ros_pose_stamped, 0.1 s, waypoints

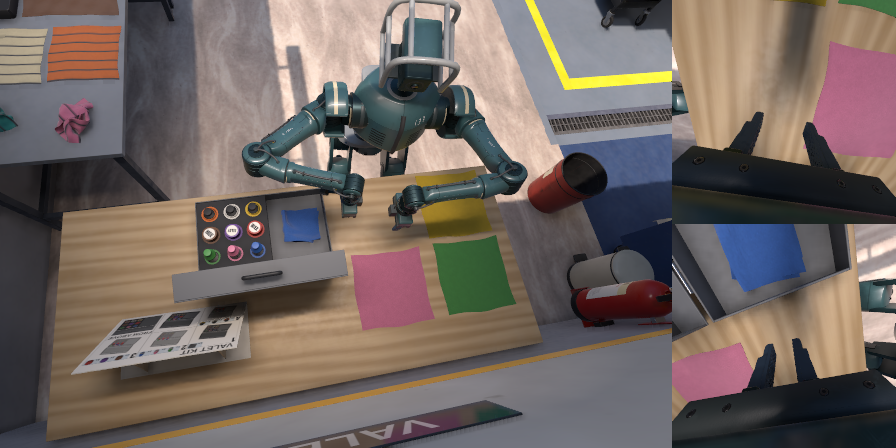R 349 -171 152, 0 0 -100, -100 0 0, 24. L 385 10 146, 1 -2 -100, 100 0 1, 56. Base. Camera 773 -340 1287, -31 11 -94, 5 99 10
right_pose: {position: {x: 0.3490, y: -0.1711, z: 0.1523}, orientation: {x: -0.707, y: 0.707, z: -0.001, w: 0.001}}
right_gripper: {position: 0.0243}
left_pose: {position: {x: 0.3851, y: 0.0098, z: 0.1457}, orientation: {x: 0.705, y: 0.709, z: -0.003, w: 0.008}}
left_gripper: {position: 0.0562}
base: {forward: 0.0000, left: 0.0000, turn_left: 0.000}

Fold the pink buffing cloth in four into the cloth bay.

right_pose: {position: {x: 0.3489, y: -0.1712, z: 0.1524}, orientation: {x: -0.707, y: 0.707, z: -0.001, w: 0.001}}
left_pose: {position: {x: 0.3854, y: 0.0092, z: 0.1451}, orientation: {x: 0.705, y: 0.709, z: -0.003, w: 0.007}}
base: {forward: 0.0059, left: 0.0265, turn_left: -0.010}
